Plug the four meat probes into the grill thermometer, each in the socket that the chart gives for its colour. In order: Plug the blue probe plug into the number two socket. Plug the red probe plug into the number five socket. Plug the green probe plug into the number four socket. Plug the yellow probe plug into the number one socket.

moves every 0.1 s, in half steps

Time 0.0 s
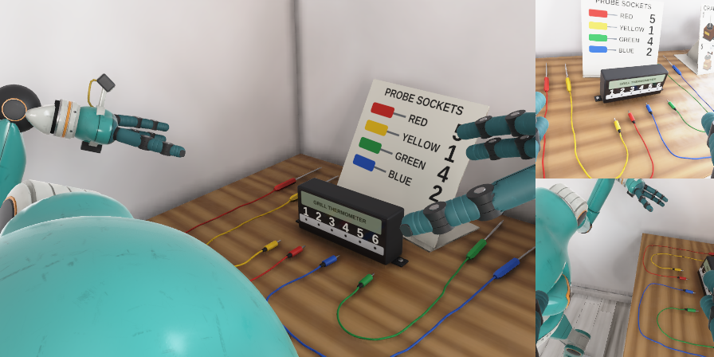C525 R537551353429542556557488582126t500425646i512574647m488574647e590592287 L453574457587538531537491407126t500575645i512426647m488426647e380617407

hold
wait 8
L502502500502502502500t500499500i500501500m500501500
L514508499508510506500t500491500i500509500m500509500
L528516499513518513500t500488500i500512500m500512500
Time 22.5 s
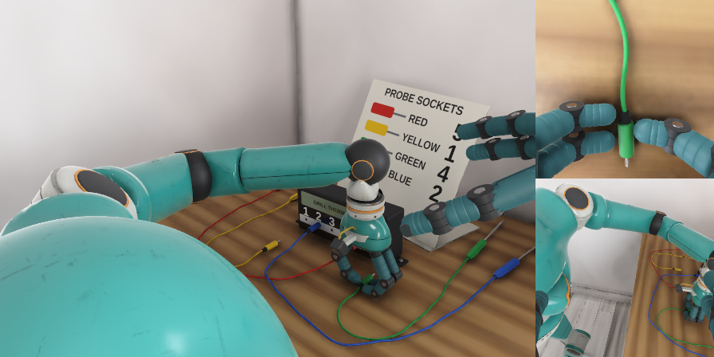C525 R537551353429542556557488582126t500425646i512574647m488574647e590592287 L533639436500600500431500572012t500515629i512486630m488486630e461590453

Lt500497501i500504501m500504501
Lt500497501i500504501m500504501
Lt500497500i500504500m500504500
Lt500501500i500501500m500501500
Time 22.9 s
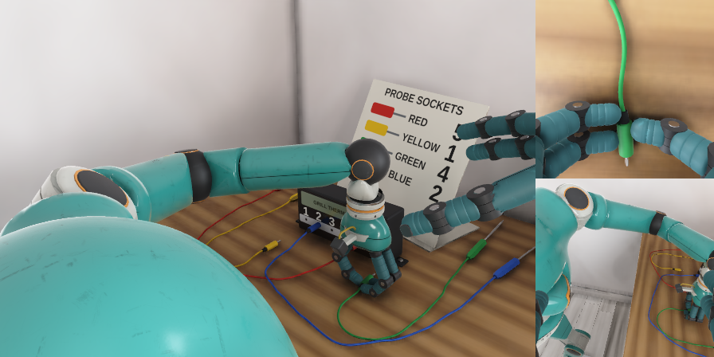C525 R537551353429542556557488582126t500425646i512574647m488574647e590592287 L533639435500600500431500572007t500513630i512489631m488489631e461590453

Lt500495497i500504498m500505498
Lt500490493i500508495m500509495
Lt500486492i500511494m500511494
L498502502
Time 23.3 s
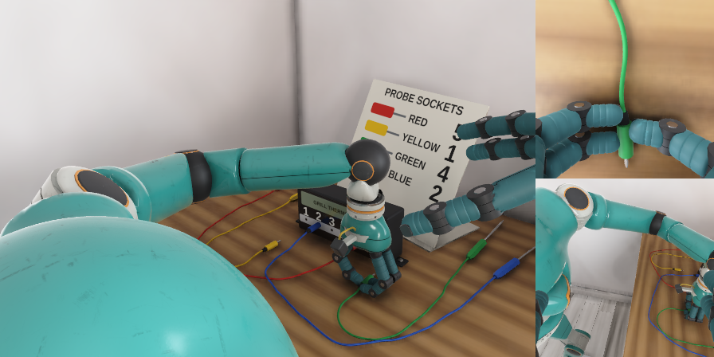C525 R537551353429542556557488582126t500425646i512574647m488574647e590592287 L533639435500600500431500572004t500511628i512490629m488490630e461590453

L498494502
L498484502500500500500m500511495
L496468506494502494500i500511494
L487456515489504487500t500488492
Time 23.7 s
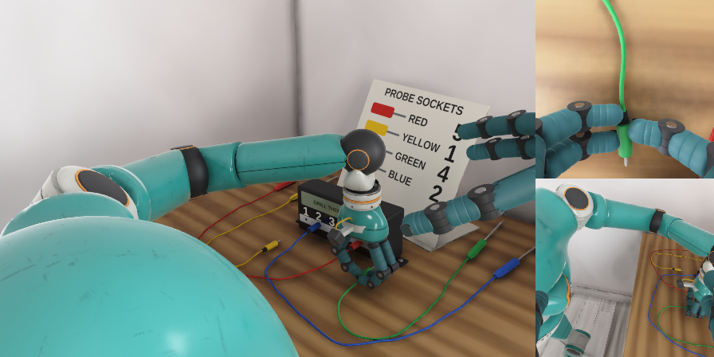C525 R537551353429542556557488582126t500425646i512574647m488574647e590592287 L532634436503600497431504573004t500511629i512491630m488490630e459588453

L470454537485504483500
L457460558483506481500
L451484572481506481500
L457508576483506483500
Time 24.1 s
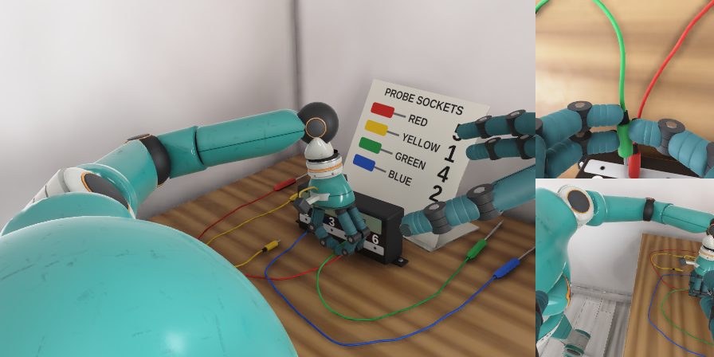C525 R537551353429542556557488581126t500425646i512574647m488574647e590592287 L523628449517597484436523574004t500511629i512491630m488490630e442583456

L477524565485504483500
L496528548487504485500
L501518526492502492500
hold
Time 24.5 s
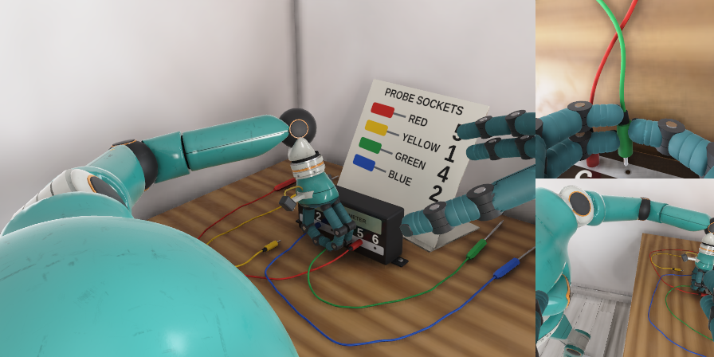C525 R537551353429542556557488581126t500425646i512574647m488574647e590592287 L522632458525594476440534573004t500511629i512491630m488490630e435585455

L500500500
hold
hold
L502500504
L504500508502502498500
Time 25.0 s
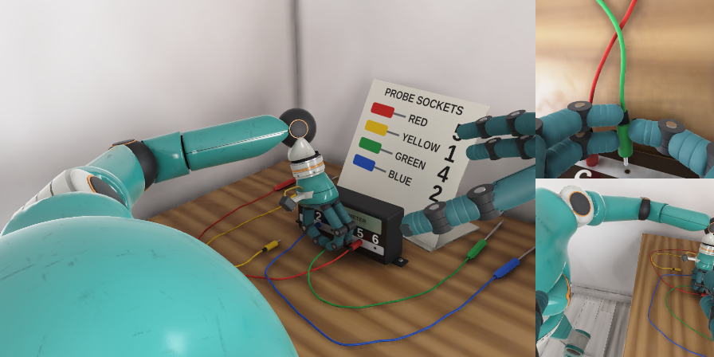C525 R537551353429542556557488582126t500425646i512574647m488574647e590592287 L522632458524594476440534573004t500511629i512491630m488490630e435585455

L506502508
L508502508
L508500508
L508498506
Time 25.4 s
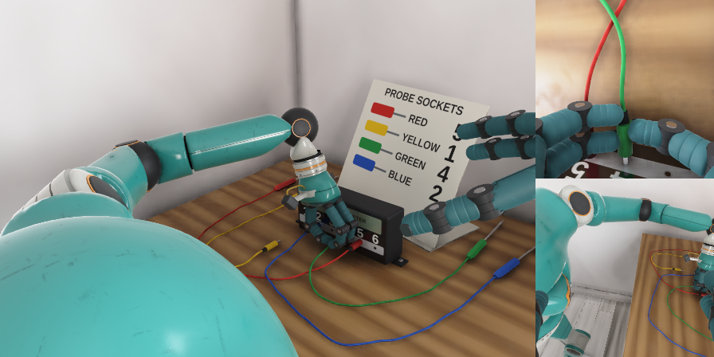C525 R537551353429542556557488582126t500425646i512574647m488574647e590592287 L523632460525594477441534574004t500511629i512491630m488490630e437586455

L506500504
hold
hold
L508500506502498498500
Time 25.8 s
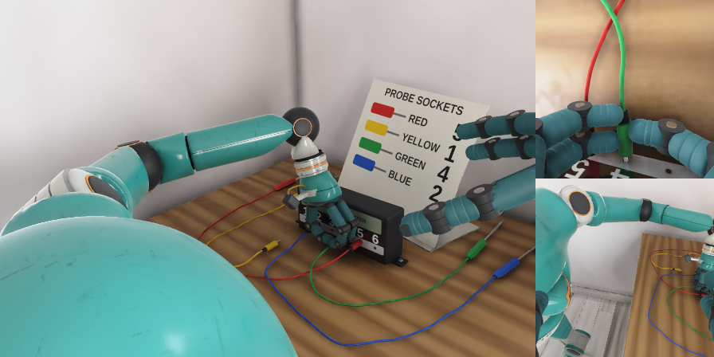C525 R537551353429542556557488582126t500425646i512574647m488574647e590592287 L524632460525594477441534574004t500511629i512491630m488490630e437586455

L512502511502498496500
L514502511502500498500
L515500513
L517498517
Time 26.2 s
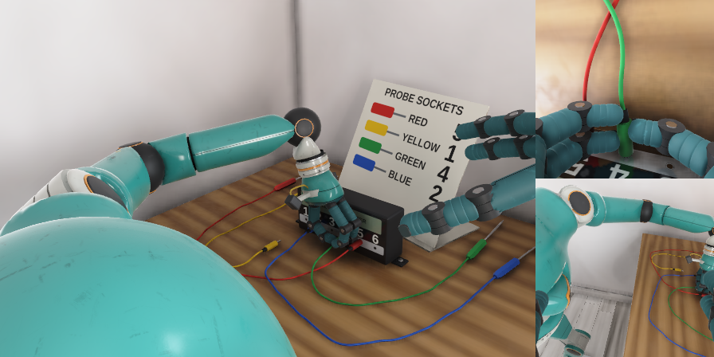C525 R537551353429542556557488582126t500425646i512574647m488574647e590592287 L525633461526594478441533574004t500511629i512491630m488490630e438586455

L519498519
hold
L512500511
L504500504
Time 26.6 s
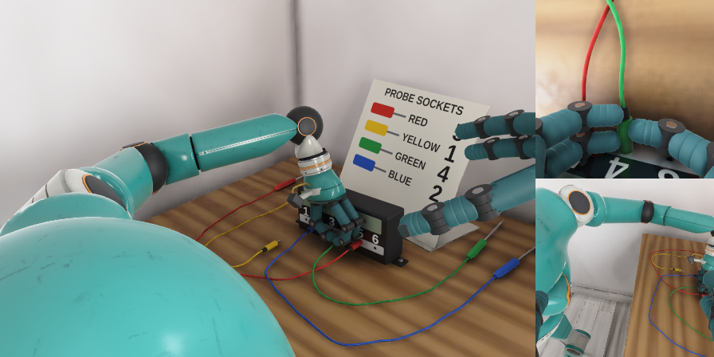C525 R536551353429542556557488582126t500425646i512574647m488574647e590592287 L526632462526594478441533574004t500511629i512491629m488490630e440587455

L496500496
L496500496
L498500496
hold
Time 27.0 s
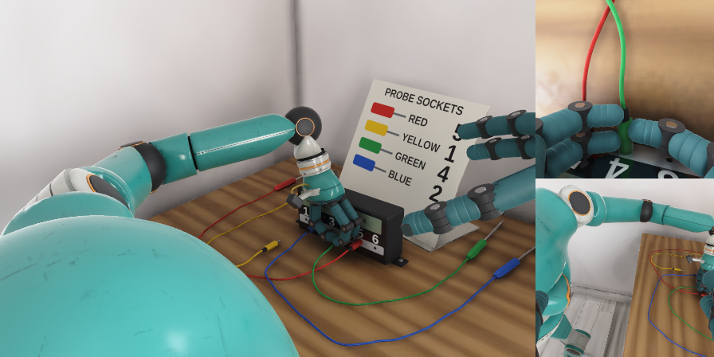C525 R537551353429542556557488581126t500425646i512574647m488574647e591592287 L526632462526594479441533574004t500511629i512491629m488490630e438586455

hold
L500500500500500500500
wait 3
Lt500487492i500511495m500512494
Lt500490494i500508496m500509495
Lt500498498i500500499m500501498
Lt500505501i500493501m500494500
Lt500507501i500492501m500493500
Lt500507501i500492501m500493500
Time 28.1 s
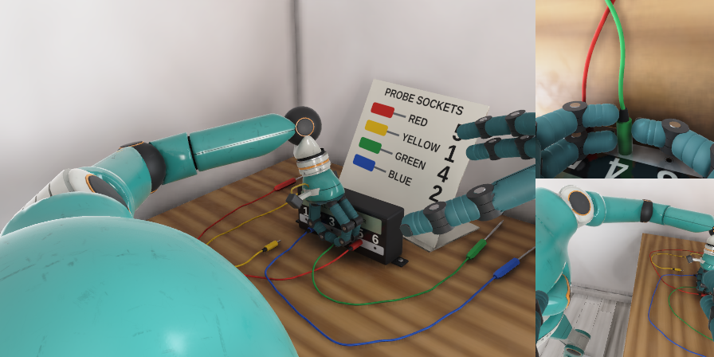C525 R537551353429542556557488582126t500425646i512574647m488574647e590592287 L526632462526594478441533574012t500515630i512486630m488486631e438586455

Lt500504500i500497500m500497500
Li500499500
L498500500
L488486499
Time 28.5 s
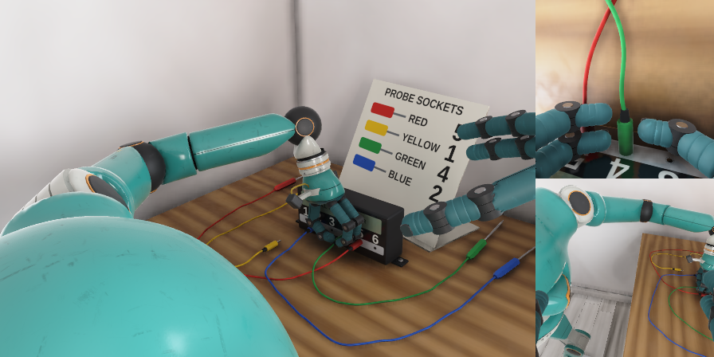C525 R537551353429542556557488582126t500425646i512574647m488574647e590592287 L525632462526594479441533574019t500519629i512483630m488483631e438586455

L476472499
L458462498504500506500
L440462497509500514500t500499500
L424468509515500517500
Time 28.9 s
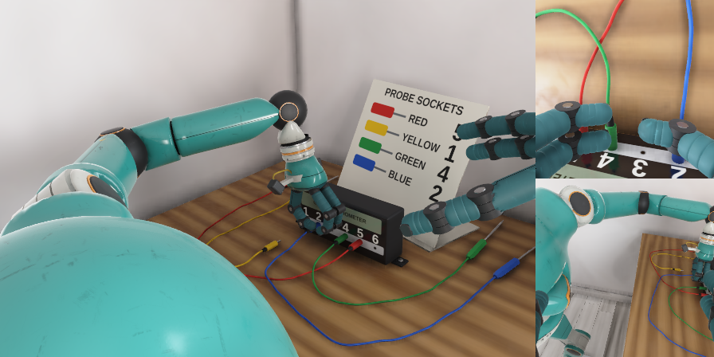C525 R537551353429542556557488582126t500425646i512574647m488574647e590592287 L514624462520597484439525575019t500519629i512483630m488483631e431580456

L411482520515500519500
L413502524513498519500
L423518523515500519500
L439526515515500519500
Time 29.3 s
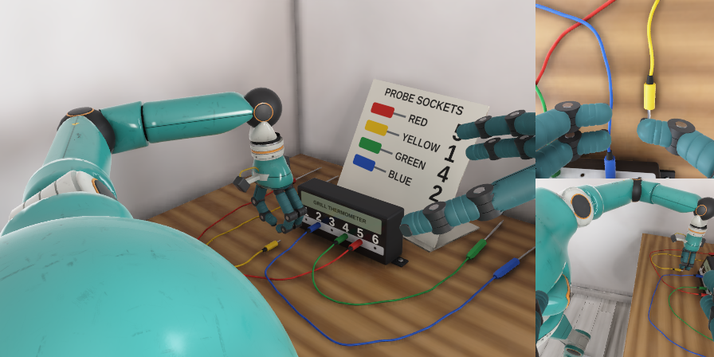C525 R537551353429542556557488582126t500425646i512574647m488574647e590592287 L496626467507600496436508577018t500518629i512483630m488483631e420570454

L458528510513500517500
L476518505508500510500
hold
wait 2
L500502500
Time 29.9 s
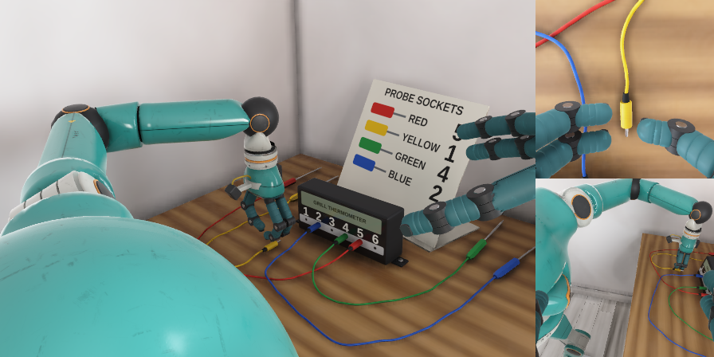C525 R537551353429542556557488582126t500425646i512574647m488574647e590592287 L491629468501600500436500577018t500518629i512483630m488483631e418568453

hold
L500514500
L500530500
L500538500
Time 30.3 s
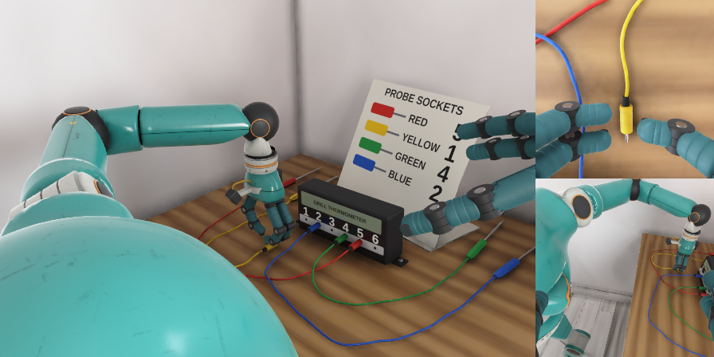C525 R537551353429542556557488582126t500425646i512574647m488574647e590592287 L491632468501600500436500577018t500518629i512483630m488483631e418570453

L500536500
L500530500
L500522500
L500512500
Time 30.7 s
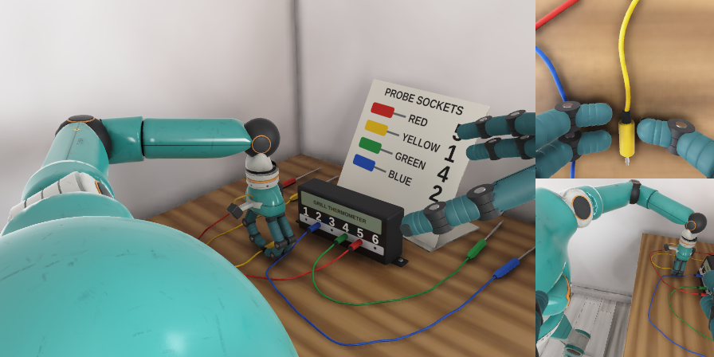C525 R537551353429542556557488582126t500425646i512574647m488574647e590592287 L491639468501600500436500577018t500518629i512483630m488483630e418573453

hold
hold
Lt500498500i500502500m500502500
Lt500496500i500505500m500505500
hold
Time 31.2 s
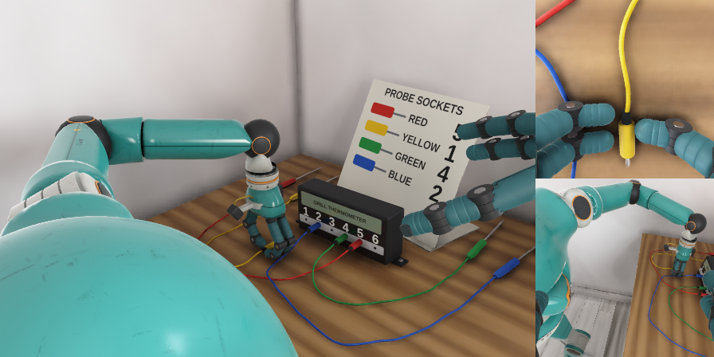C525 R537551353429542556557488582126t500425646i512574647m488574647e590592287 L492639468501600500436500577013t500515629i512486630m488485630e418573453

Lt500496500i500504500m500505500
Li500504501m500504501
Lt500497501i500504501m500504501
Lt500502500i500502500m500499500
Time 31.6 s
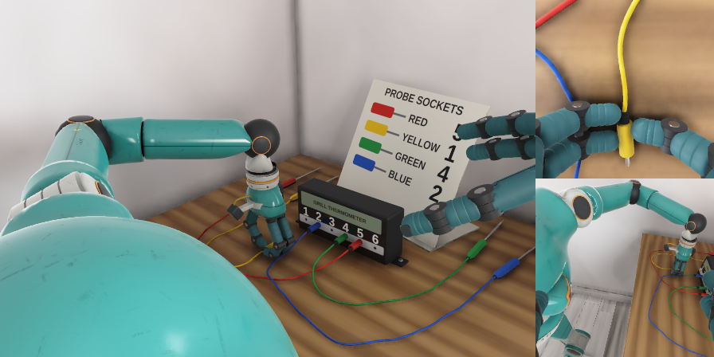C525 R537551353429542556557488582126t500425646i512574647m488574647e590592287 L492639468501600500436500577007t500513630i512489631m488489631e418573453

Lt500496498i500503498m500504498
Lt500491495i500508496m500508496
Lt500486492i500511494m500512494
hold
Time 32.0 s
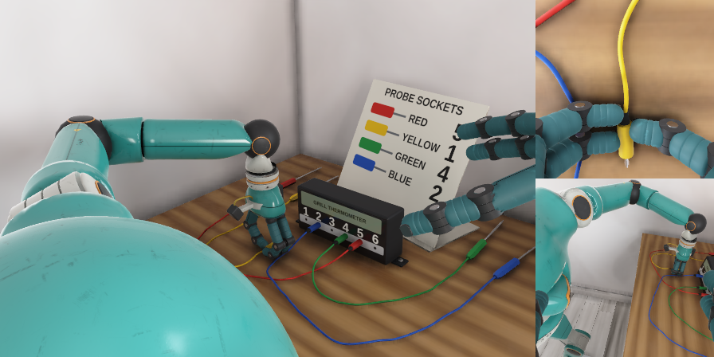C525 R537551353429542556557488582126t500425646i512574647m488574647e590592287 L492639468501600500436500577004t500512629i512491630m488490630e418573453

L500496500
L500486500
L502468502492500494500t500487492m500511494
L506454506485500485500
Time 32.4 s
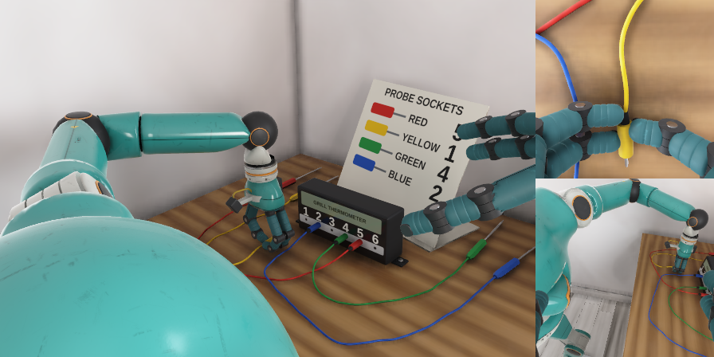C525 R537551353429542556557488582126t500425646i512574647m488574647e590592287 L492634468504600496436506577004t500511629i512491630m488490630e417571453

L527460517479500479500
L551478530477500477500
L555500534477500479500
L543516534479500481500
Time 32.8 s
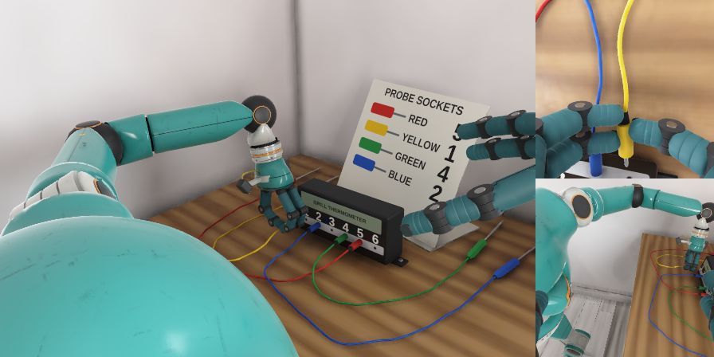C525 R537551353429542556557488581126t500425646i512574647m488574647e590592287 L502631474520596479439529574004t500511629i512491630m488490630e421576454

L523516521487500485500
L508506506
hold
hold
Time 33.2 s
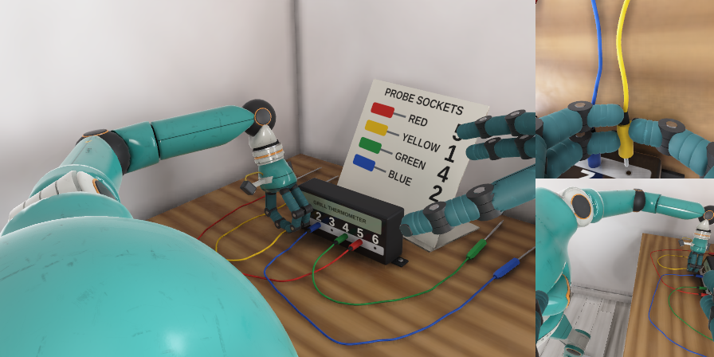C525 R537551353429542556557488582126t500425646i512574647m488574647e590592287 L504632476524594476440534573004t500511629i512491630m488490630e424580454

hold
L502502504
L504502506500502500500
L504502506
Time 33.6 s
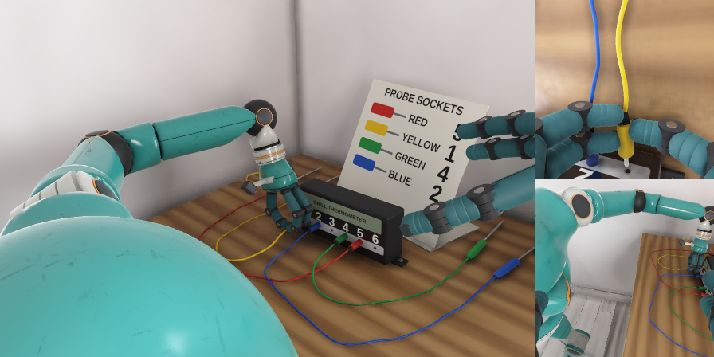C525 R537551353429542556557488582126t500425646i512574647m488574647e590592287 L505632477524594476441534573004t500511629i512491630m488490630e425580455

L502500506502502498500
L504500506
L508500506
L510500506
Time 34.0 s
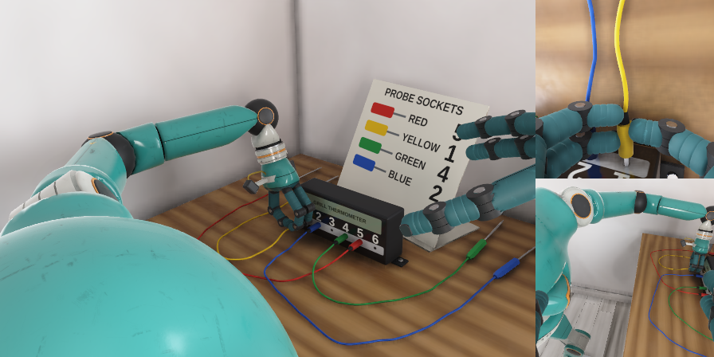C525 R537551353429542556557488582126t500425646i512574647m488574647e590592287 L506632478525594476442534574004t500511629i512491630m488490630e426581455

L508500506
L506500506500500500500
hold
hold
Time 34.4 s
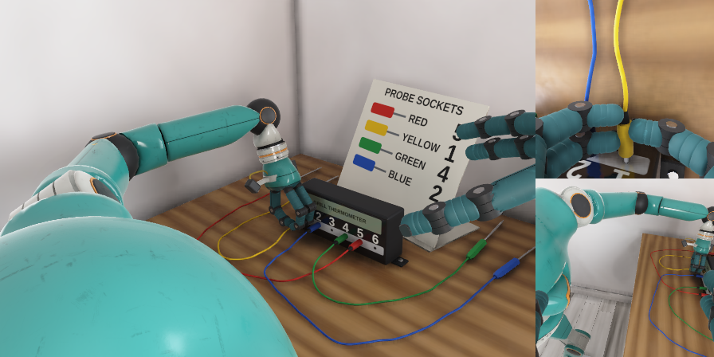C525 R537551353429542556557488582126t500425646i512574647m488574647e590592287 L506633479524594476442534574004t500511629i512491630m488490630e427581455

L506500506
L508500508
L510500510
L513500513500500500500
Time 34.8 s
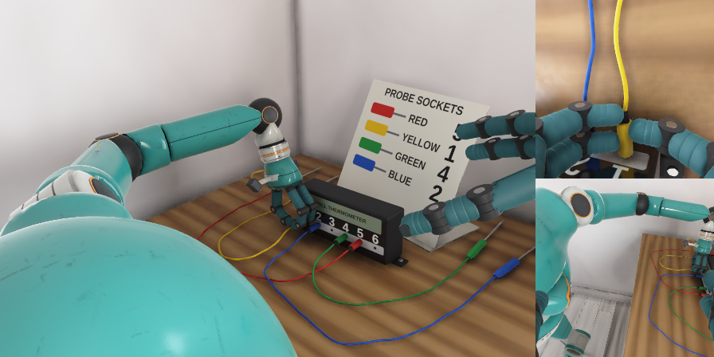C525 R537551353429542556557488582126t500425646i512574647m488574647e590592287 L507633480524594476442534574004t500511629i512491630m488490630e429582455

L517500515
L519500517
hold
L510500508
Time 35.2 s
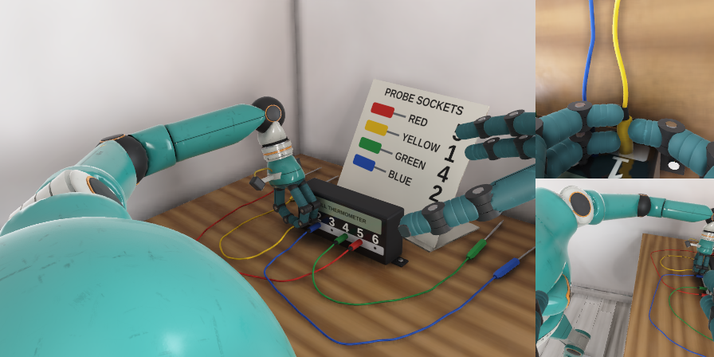C525 R537551353429542556557488582126t500425646i512574647m488574647e590592287 L508632481524594476442534574003t500511629i512491630m488490630e431583455

L502502500
L494502494e484488499
L494502494
hold
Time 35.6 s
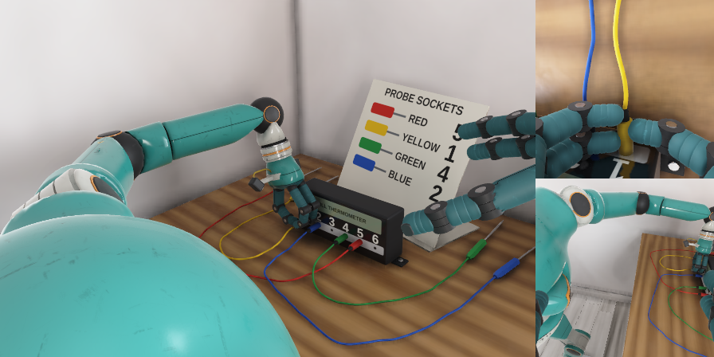C525 R537551353429542556557488581126t500425646i512574647m488574647e590592287 L508632480525594476442534574003t500511629i512491630m488490630e429581455

L496500496
hold
L500500500500500500500
hold
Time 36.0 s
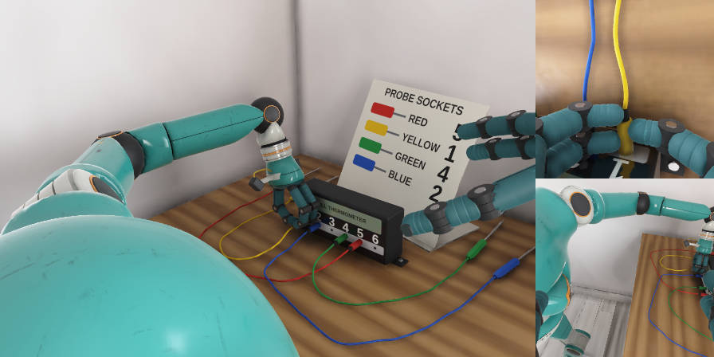C525 R537551353429542556557488582126t500425646i512574647m488574647e590592287 L508632480525594476442534574003t500511629i512491630m488490630e430581455

hold
hold
L500500500
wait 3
Li500511495m500512494
Lt500489493i500509496m500510495
Lt500497497i500501498m500502498
Lt500505500i500493500m500494500
Lt500508500i500491501m500492500
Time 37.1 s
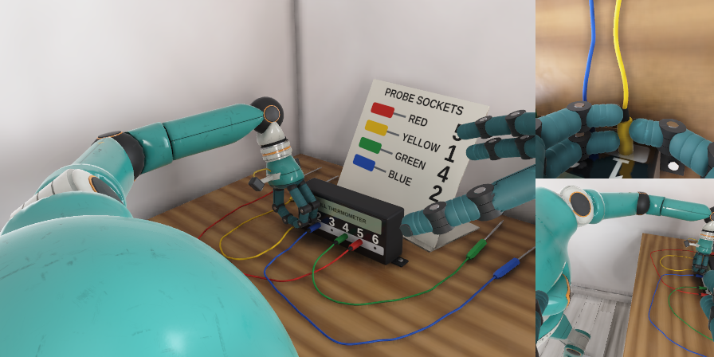C525 R537551353429542556557488582126t500425646i512574647m488574647e590592287 L508632480525594476442534574007t500513629i512489629m488488630e430581455

Lt500508501i500491501m500492500
Lt500504501i500495501m500496501
Li500499500m500499500
hold
hold
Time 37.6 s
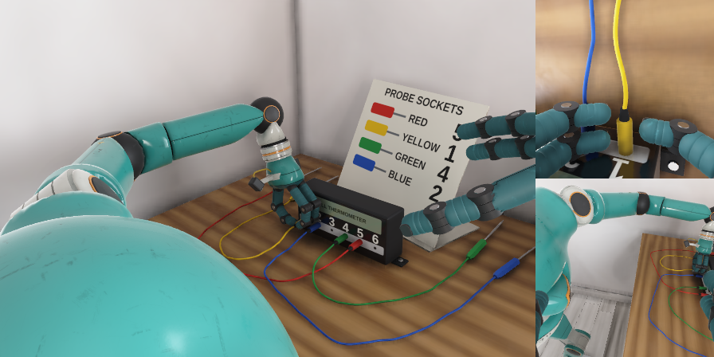C525 R537551353429542556557488582126t500425646i512574647m488574647e590592287 L508632480525594476442534574021t500520630i512482631m488482631e430581455

Le504518498
hold
L498500500498500502500e506522496
L492492498
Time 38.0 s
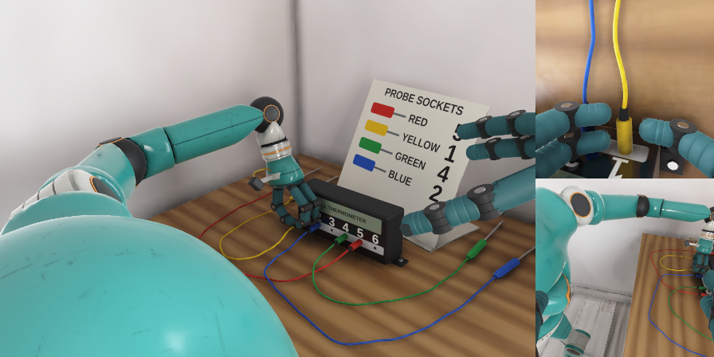C525 R537551353429542556557488582126t500425646i512574647m488574647e590592287 L508632480524594476442534574020t500520630i512482630m488482630e431585455

L486486493500500500500
L484478493504498498500
L484476495508496498500
L482472491518494497500
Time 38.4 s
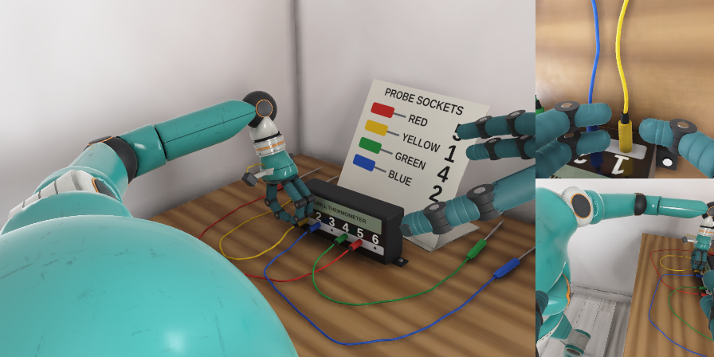C525 R537551353429542556557488582126t500425646i512574647m488574647e590592287 L505628479525594479441532574020t500520630i512482630m488482630e426582454

L481468485528492493500
L479462479532490491500
L479460477532490491500
L481460475530490493500
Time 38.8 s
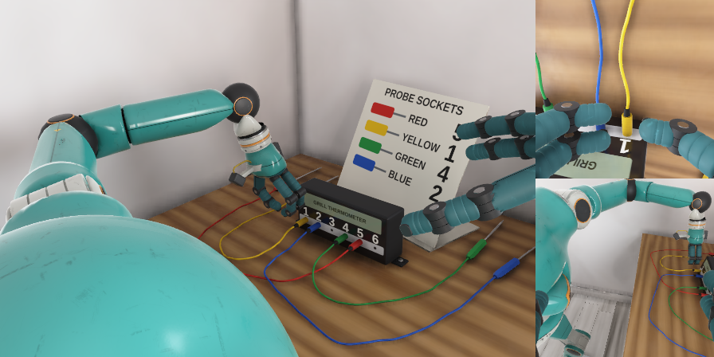C525 R537551353428542556557488582126t500425646i512574647m488574647e590592287 L500620476531595503437518575020t500520630i512482630m488482630e411569451

L485464473528490493500e455444476
L485464471528492493500e463488480
L481464473530492493500e465524484
Re500498498 L479464477532490491500e469532487
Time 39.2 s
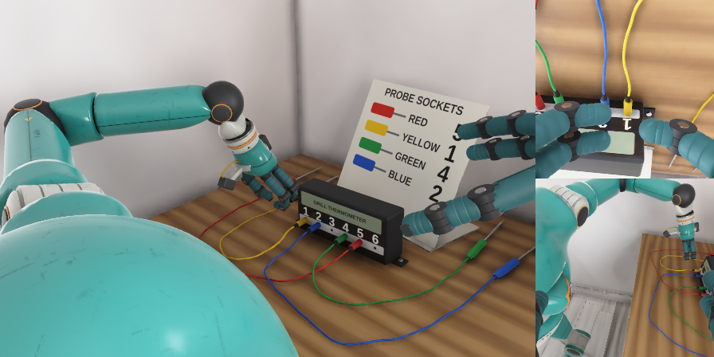C525 R537551353428542556557488582126t500425646i512574647m488574647e590592286 L497612470535590527432505574020t500520630i512482630m488482630e402565446

L483468479534488491500e476526489
L485474481532488493500e486518491
L489474483532490493500
L489482485532490493500
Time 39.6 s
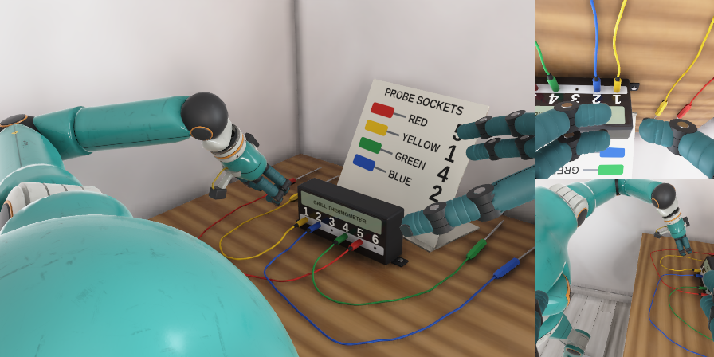C525 R537551353429542556557488582126t500425646i512574647m488574647e590592286 L493605466537578551426491567020t500520630i512482630m488482630e398569444

L491484488532490493500
L494490492522492495500
hold
hold
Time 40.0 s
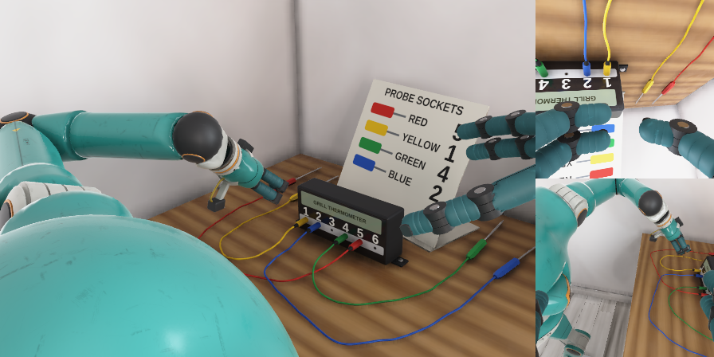C525 R537551353429542556557488582126t500425646i512574647m488574647e590592286 L492603465537567565422484561020t500520630i512482630m488482630e398568444

hold
hold
hold
hold
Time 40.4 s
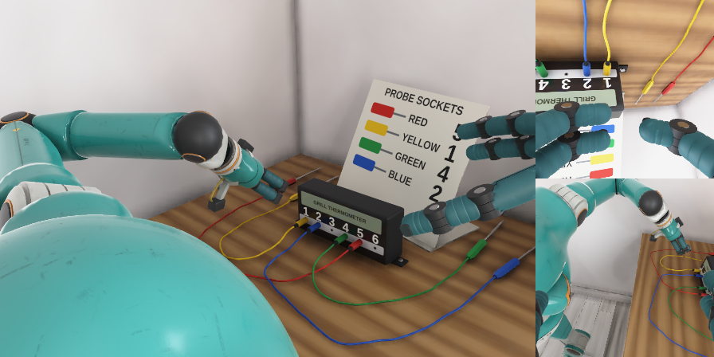C525 R537551353429542556557488582126t500425646i512574647m488574647e590592286 L492603465537567565422484561020t500520630i512482630m488482630e398568444

hold
hold
hold
hold
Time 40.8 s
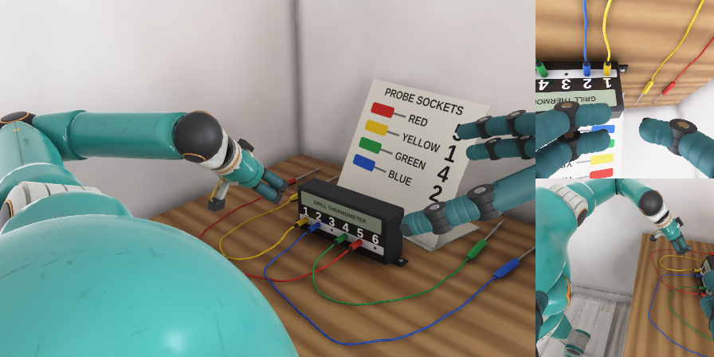C525 R537551353429542556557488582126t500425646i512574647m488574647e590592286 L492603465537567564422484561020t500520630i512482630m488482630e398568444

done
